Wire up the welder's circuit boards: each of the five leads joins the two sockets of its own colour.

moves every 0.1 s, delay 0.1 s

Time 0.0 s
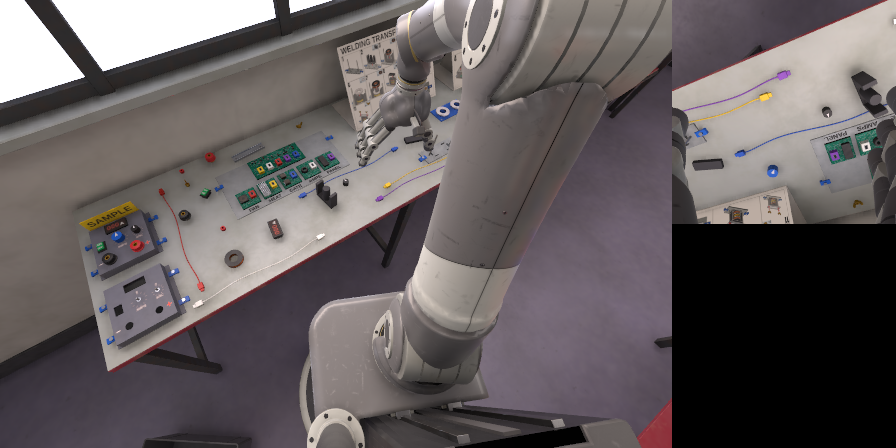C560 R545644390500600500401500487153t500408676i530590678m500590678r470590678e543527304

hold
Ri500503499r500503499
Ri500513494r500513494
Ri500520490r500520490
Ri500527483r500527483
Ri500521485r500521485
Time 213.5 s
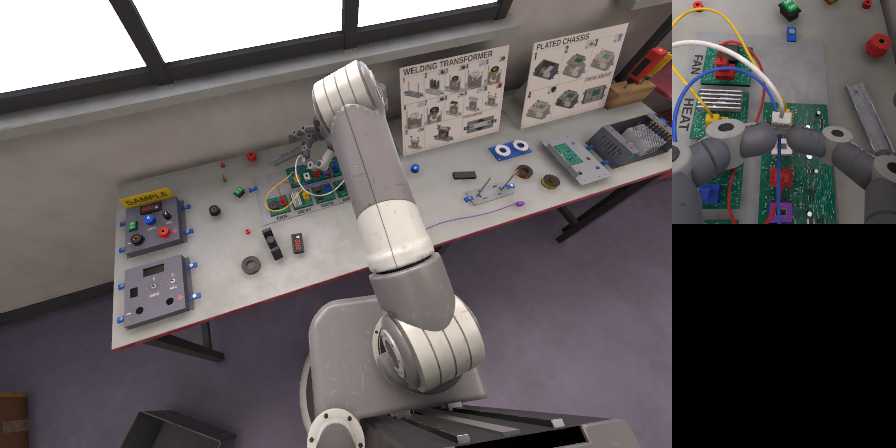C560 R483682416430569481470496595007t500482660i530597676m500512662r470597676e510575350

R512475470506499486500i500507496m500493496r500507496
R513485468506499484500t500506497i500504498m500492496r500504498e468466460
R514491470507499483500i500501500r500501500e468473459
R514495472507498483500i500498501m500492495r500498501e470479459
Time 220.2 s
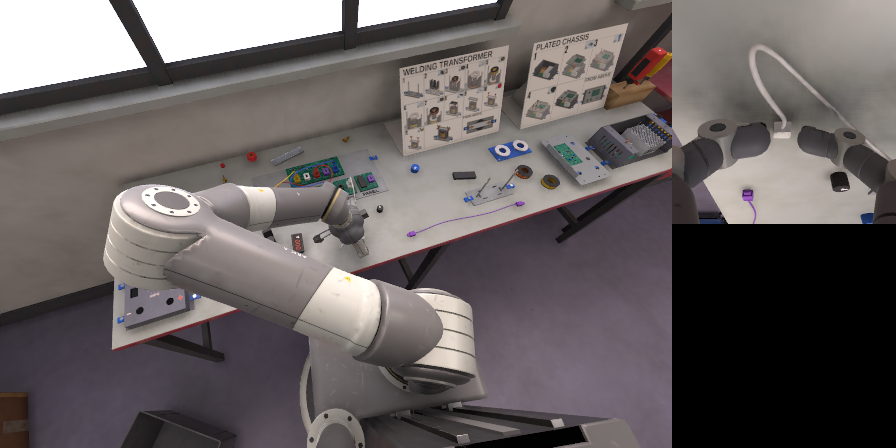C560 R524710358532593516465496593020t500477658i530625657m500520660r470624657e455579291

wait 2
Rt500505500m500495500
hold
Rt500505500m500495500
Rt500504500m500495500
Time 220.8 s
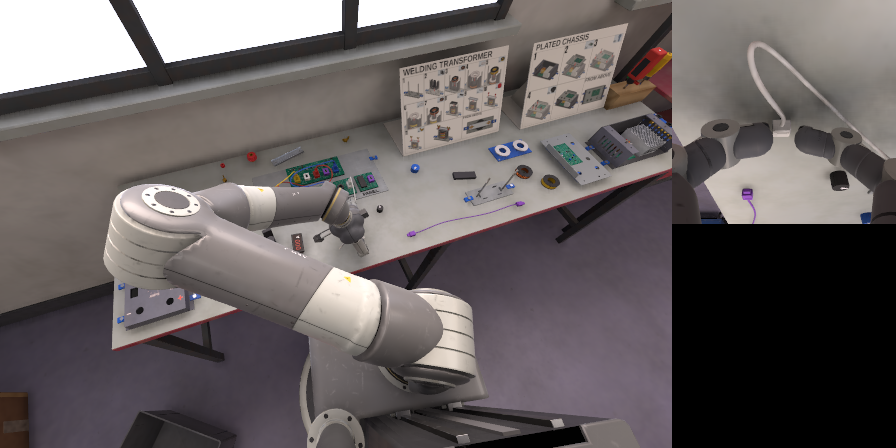C560 R524710358532593516465496593012t500481658i530625657m500517660r470624657e455579291

Rt500503500m500495500
Rt500504500m500495500
Rt500502498i500499501m500495497
Rt500510494i500495504m500483490r500495504
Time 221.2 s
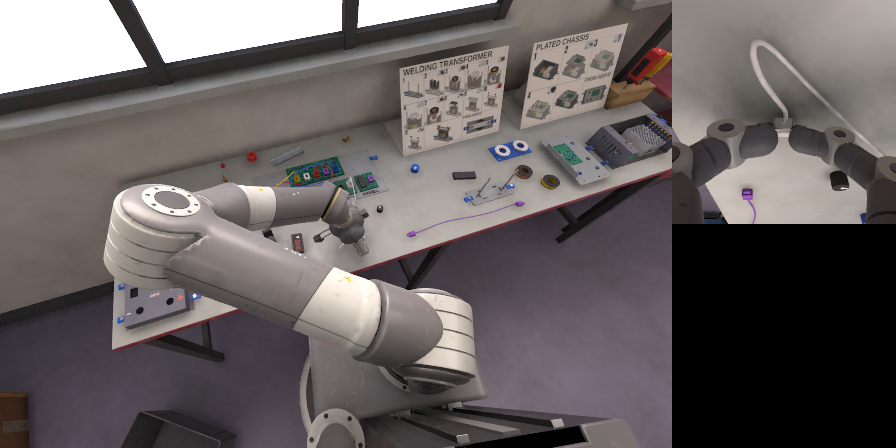C560 R524710358532593516465496593007t500483659i530625657m500514662r470624657e455579291

Rt500516489i500493506m500474482r500493506
Rt500519487i500493506m500471479r500492506
Ri500492506r500492506
Ri500492506r500492506
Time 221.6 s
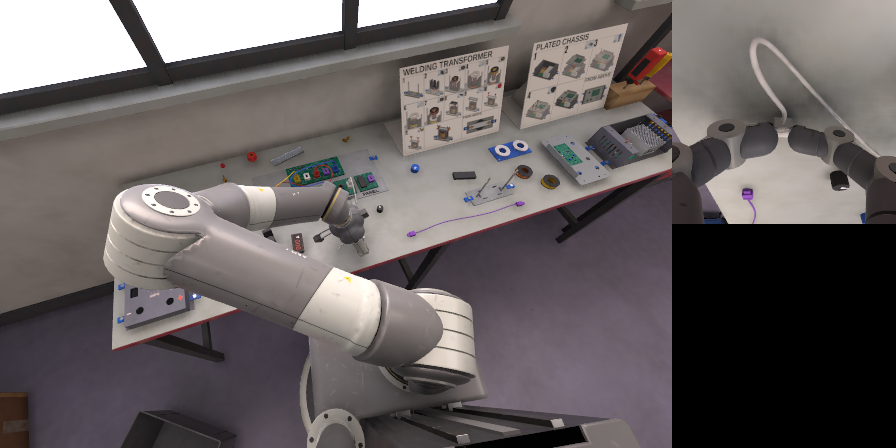C560 R524710358532593516465496593007t500483659i530618663m500513661r470617663e455579291

Ri500492506m500471479r500492505
Ri500492505r500492505
Ri500492505r500492505
Rt500520486i500493504r500492505
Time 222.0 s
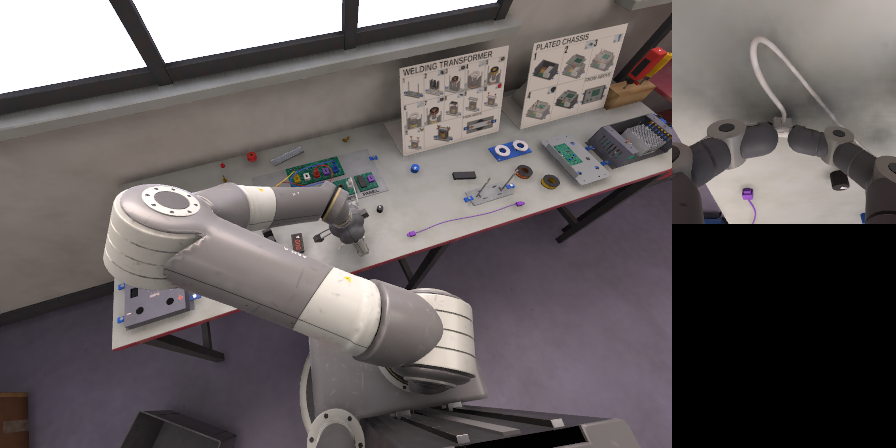C560 R524710358532593516465496593007t500483659i530609669m500513661r470607669e455579291

Ri500492505m500471479r500492504
Rr500491504
hold
hold
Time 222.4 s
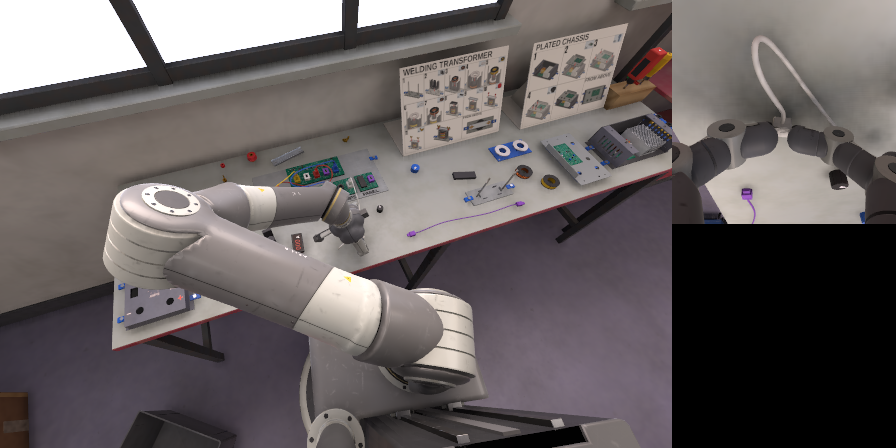C560 R524710359532593517465495593007t500483660i530606671m500513661r470597675e455579291

Ri500496502r500498501
Rt500520486i500497502r500499501
R500502499500500495500t500516489i500501499m500477485r500506498
R500503499502499491500t500507494i500510493m500490493r500519490
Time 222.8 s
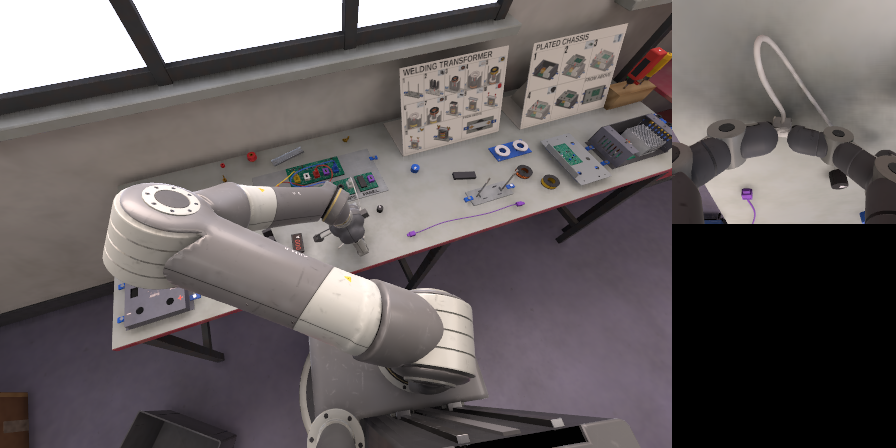C560 R524710358534592518465495593007t500483660i530607671m500513661r470597675e454580289

R499504499503499489500t500499498i500516488m500502499r500522486
R498504500503499488500t500498498m500504499r500521485
R499503501504498488500i500511490m500504500r500513489
R499503500504498489500i500507494r500507494
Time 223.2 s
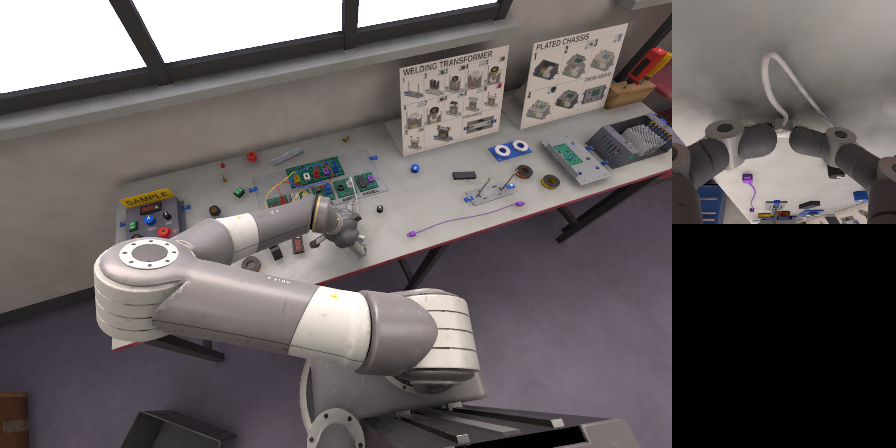C560 R524711359548584524462495592011t500482658i530623659m500516660r470622659e447594275

R499503499504499489500i500505495
R498503500504499490500
R499502500502499493500
R500501500500499497500i500501500
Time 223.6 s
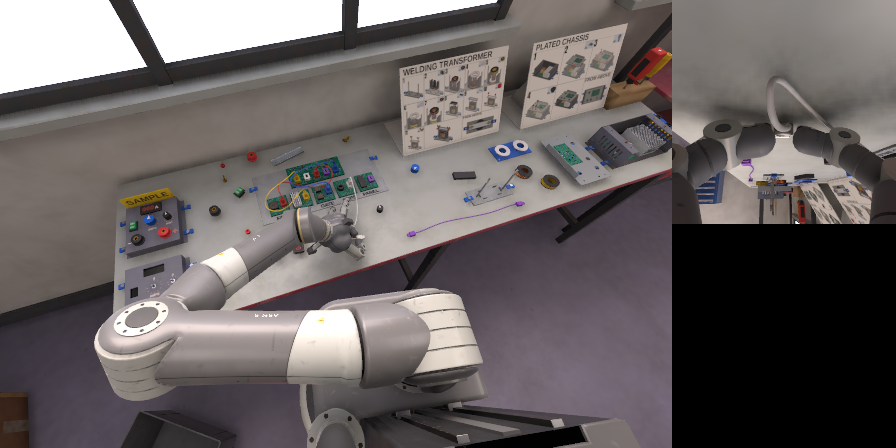C560 R524711359559576530460495592013t500481658i530629653m500517660r470624657e445609262

Ri500498503
Ri500498502
Ri500497503
Ri500495505
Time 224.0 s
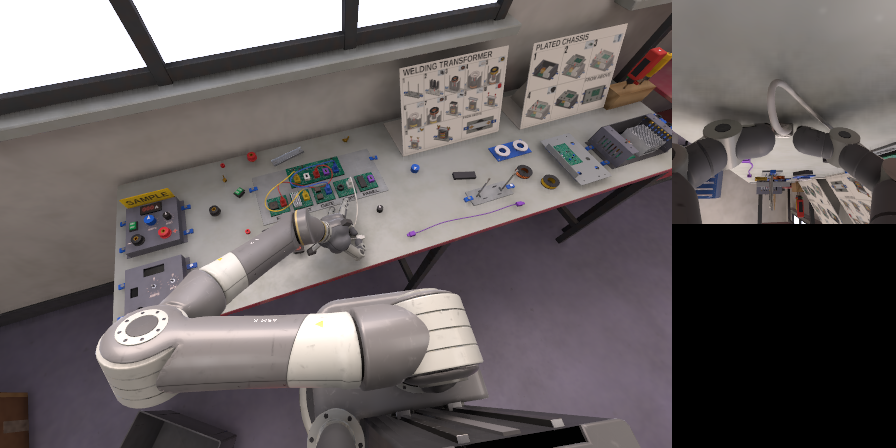C560 R524711358559575530460495591013t500481658i530629652m500517660r470625657e445609262

R500501500
R499501500i500494506
Ri500493507
hold
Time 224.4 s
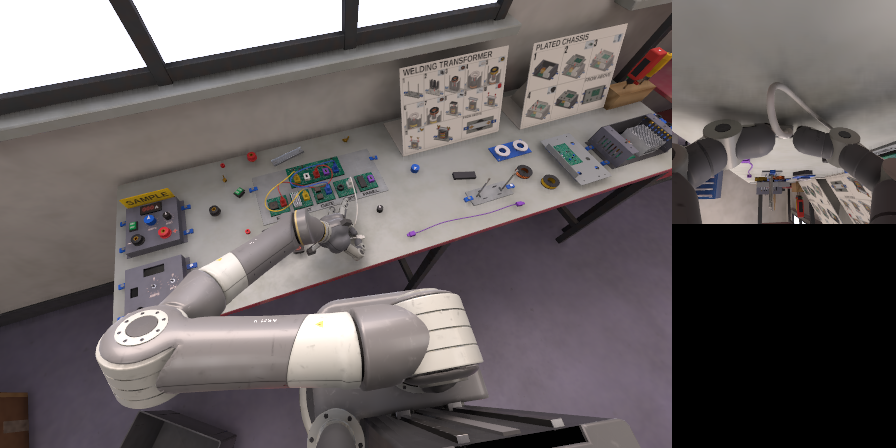C560 R523711359558575530460494591013t500481658i530628654m500517660r470625657e445609262

Ri500493506
Ri500493506
Rt500505500i500496504m500495500
Ri500498502
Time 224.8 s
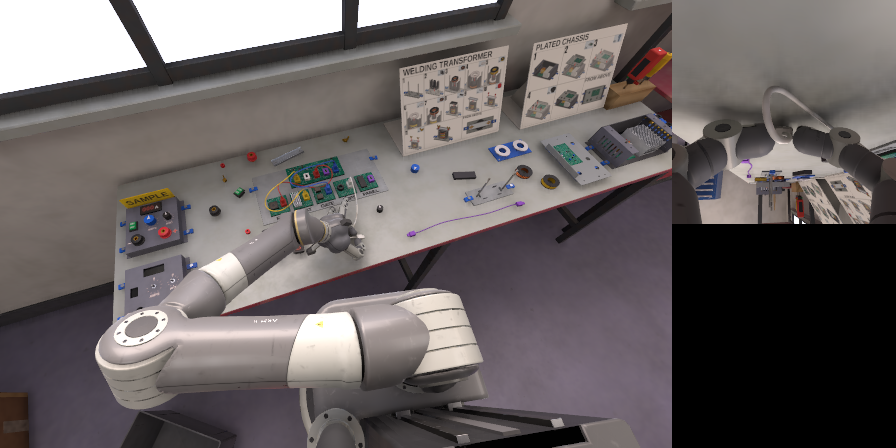C560 R523711359558575531460494591011t500482658i530627655m500516660r470625657e445609261

Rm500495500
Rt500501499m500497498
Rt500507495i500495505m500486491r500495504
Rt500513491i500491508m500477484r500493506
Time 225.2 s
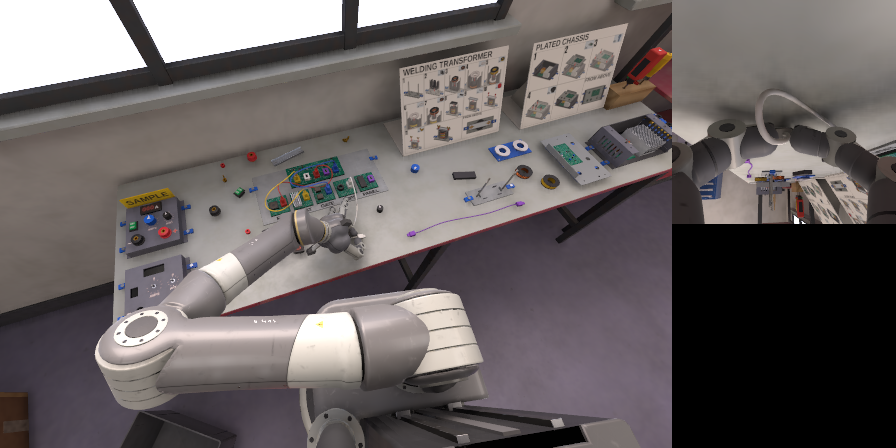C560 R523711359558575531460494591008t500483658i530627655m500514660r470623658e445609261

Rt500517489i500490509m500473481r500492506
Rt500517488r500492506
Rt500519487m500472481r500492506
Ri500490509r500492505
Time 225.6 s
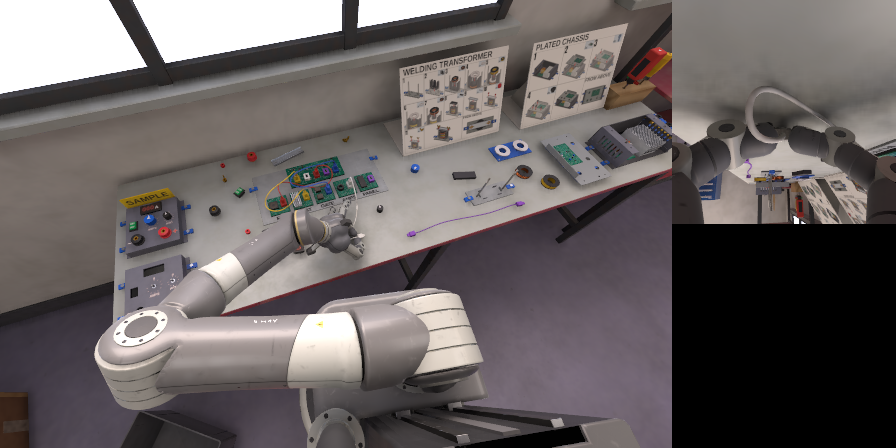C560 R523711359558575531460493591007t500483659i530625657m500514660r470614665e445609261

Rr500492505
Ri500490508r500492505
Rr500492504
Ri500491507r500492504
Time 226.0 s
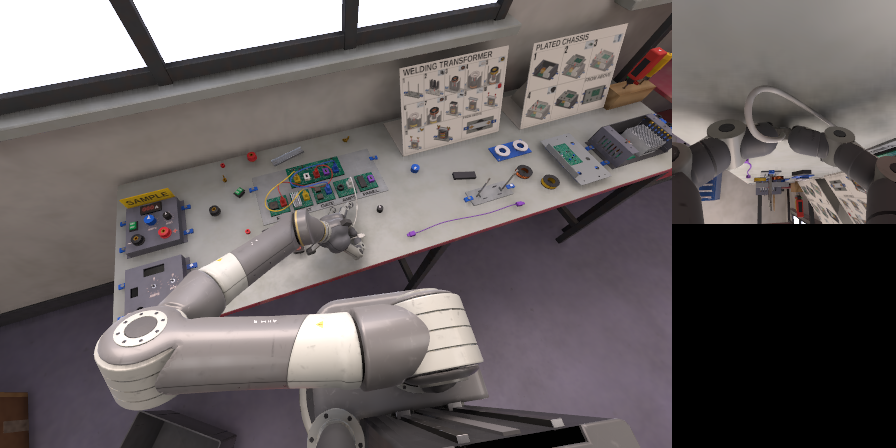C560 R523711359558575531460493591007t500483659i530624658m500513660r470604671e445609261

Ri500493506r500493504
R502501499t500518488m500474484
R502497499t500517489m500476485r500495503
R501493500t500516489m500477486
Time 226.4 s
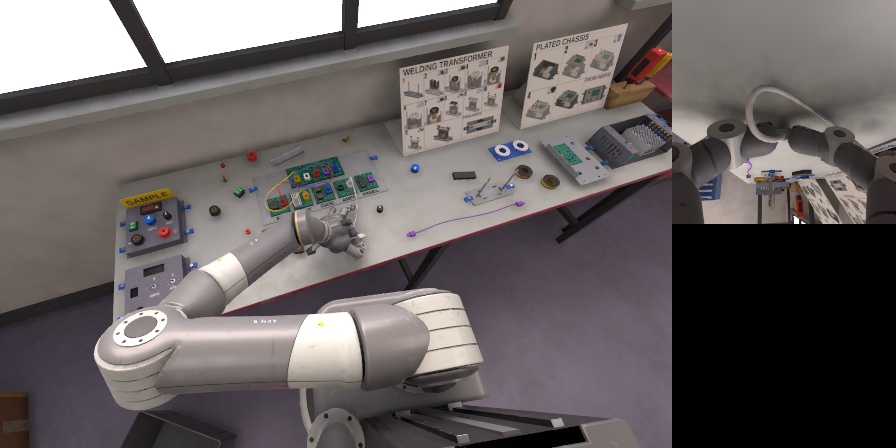C560 R523710359558575531460494591007t500483659i530622659m500513661r470596675e445608261

R501489500i500492506r500498501
R500488500t500515490i500492506m500479487
R500493500t500512492i500492506m500484491r500497501
R501498500t500508494i500492505m500490494r500496501
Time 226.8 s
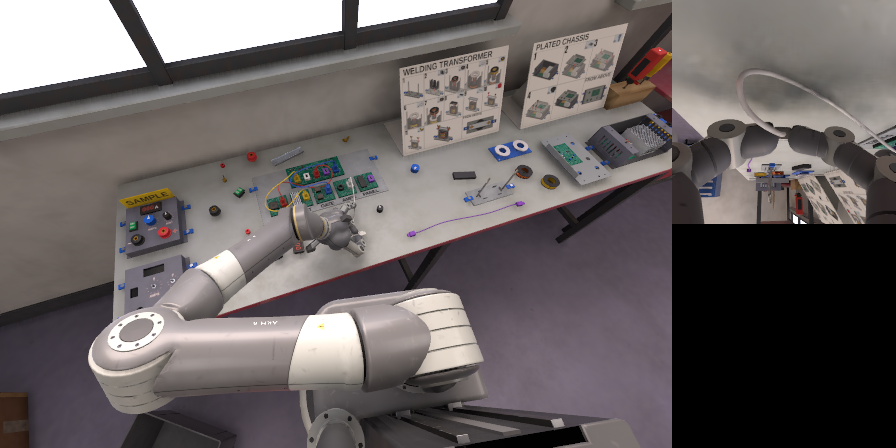C560 R523706359559576530460496591007t500483659i530612667m500513661r470594677e445606260

Ri500492505m500490495r500498501
Rt500508495i500493504r500501500
Ri500493504r500502499
hold
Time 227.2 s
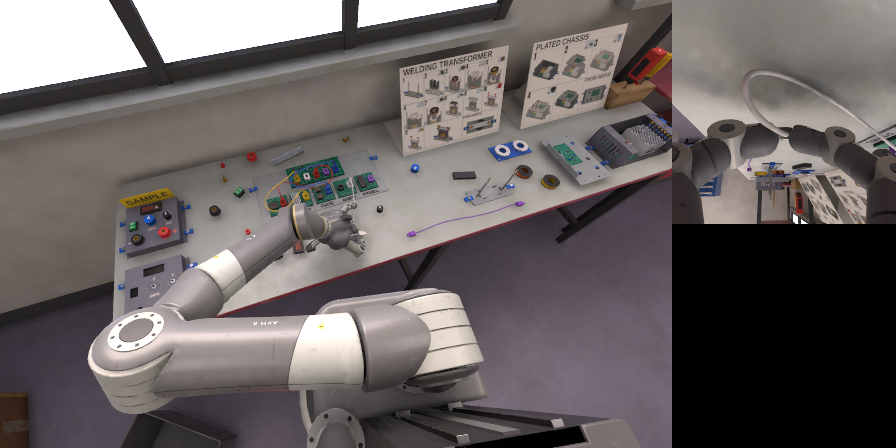C560 R523706359559575529460496591007t500484658i530603673m500514661r470593677e445606260

R500493500
R499483500i500497501r500501500
R497471503499500502500
R494461507498500505500
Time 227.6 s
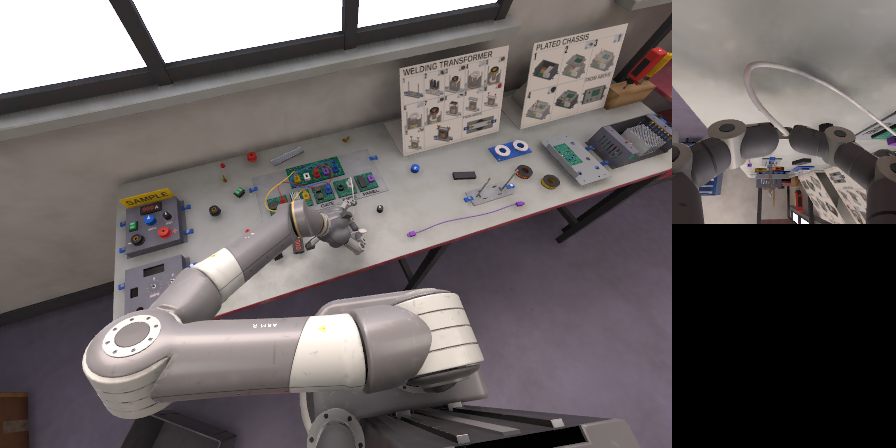C560 R523699359558576529460496591007t500484658i530598675m500514661r470594677e446601259

R489457512496501510500t500508495i500497501m500488493
R486458516494501514500t500509494i500497501m500486492
R483464521493501516500t500511493m500484490
R481470525493501516500t500512492m500482489
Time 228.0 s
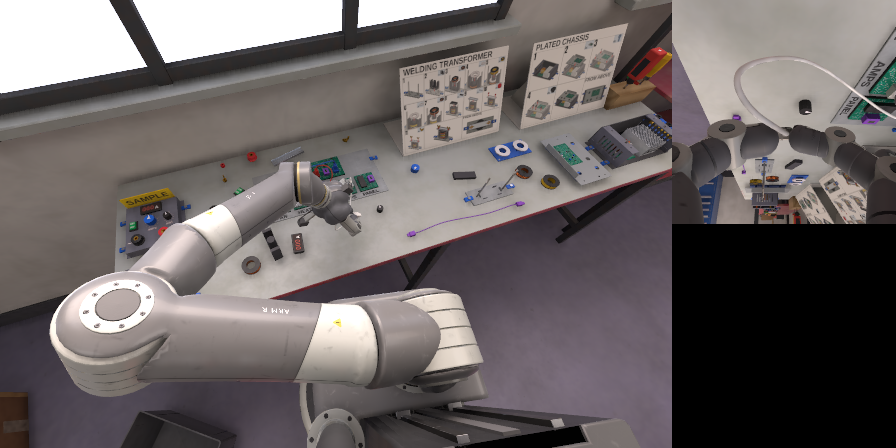C560 R516681366542588522461496592007t500484658i530595676m500514661r470594677e453578268

R481476526493501517500t500513492m500480488
R481482527494501517500t500514491m500479487
R481486528494501517500
R481488528493501517500t500513492i500499500m500481488
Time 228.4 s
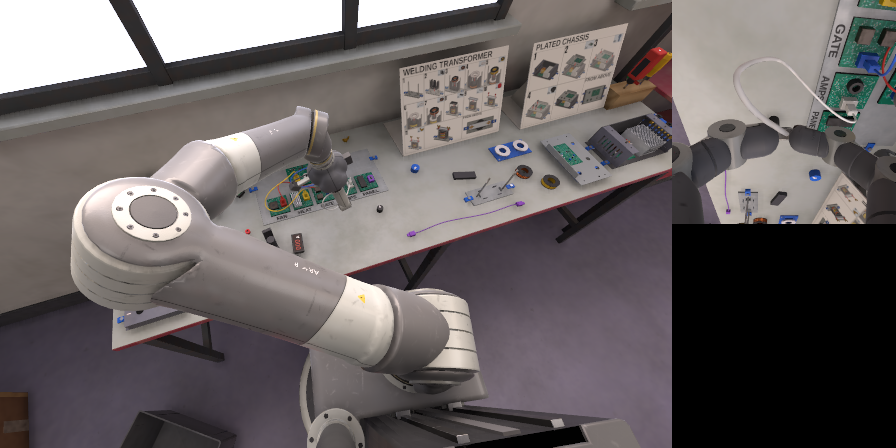C560 R507672377518598512464496593007t500484658i530595676m500514661r470594677e464562286

R481491529493501518500t500514491m500479487
R481493530493501518500
R481495531494501518500
R480497532494501518500
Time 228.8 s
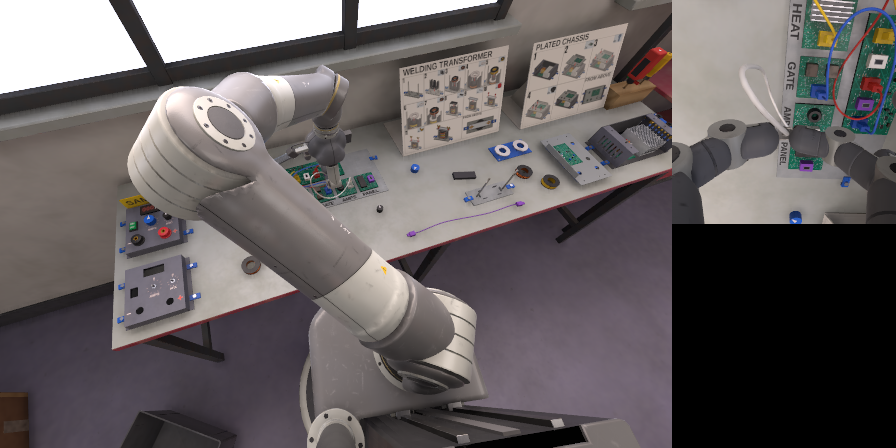C560 R498669390492600501466496594007t500484658i530594676m500514661r470594677e476555305

R480498533493501518500
R479500535493501518500
R478503538494501518500
R476507542494501518500
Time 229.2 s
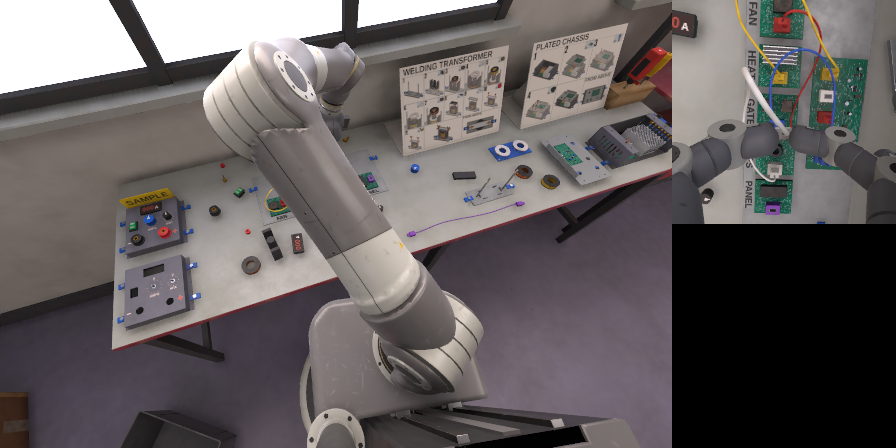C560 R488668406467594491467498595007t500484658i530594676m500514661r470594677e489559326

R477516541495501514500
R480528537497501508500
R486539523499501504500
R493547509
